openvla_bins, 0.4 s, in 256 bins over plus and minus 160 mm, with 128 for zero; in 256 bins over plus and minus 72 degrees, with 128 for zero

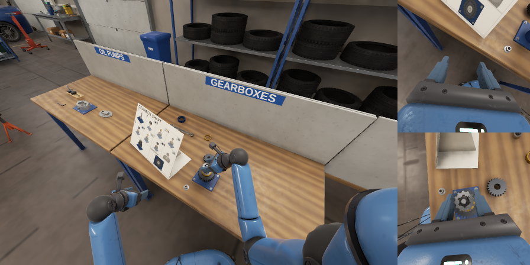R 41 172 762, -54 32 78, 51 -62 60, 47. L -280 274 673, 10 17 98, 98 13 -13, 68. Base. Camera 799, 0 -70 -71

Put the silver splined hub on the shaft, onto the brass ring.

128 134 133 128 128 128 100 128 128 128 128 128 128 183 128 128 128
